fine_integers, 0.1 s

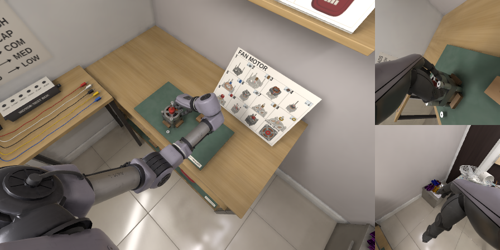R 403 -362 247, 31 13 -94, 38 -92 0, 96, tips 15 -12 123, 26 105 124, 5 106 125, -16 106 122, -40 102 103. L 516 374 102, -30 20 -93, -25 -96 -12, 9, tips 15 -30 124, 22 -63 125, 5 -44 67, -12 -41 60, -27 -38 55. Base. Head 43 63. Camera 206 43 833, 33 31 -89, 68 -73 0
40278,-36234,24662,-29703,-5927,-5182,9600,1502,-1198,12309,2592,10542,12444,500,10619,12530,-1610,10618,12174,-3972,10202,10319,51583,37362,10228,-29138,3477,4938,931,1480,-2951,12369,2191,-6336,12527,500,-4429,6727,-1152,-4111,6021,-2724,-3812,5475,0,0,0,7542,11012

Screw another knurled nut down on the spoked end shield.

40259,-36207,24650,-29686,-5929,-5171,9600,1500,-1193,12310,2592,10539,12445,500,10616,12531,-1610,10615,12175,-3972,10200,10320,51623,37396,10335,-29848,-2965,5664,1015,1501,-2976,12365,2185,-6375,12528,500,-4329,7427,-1152,-4011,6621,-2724,-3712,5975,-6,2,3,7540,11012
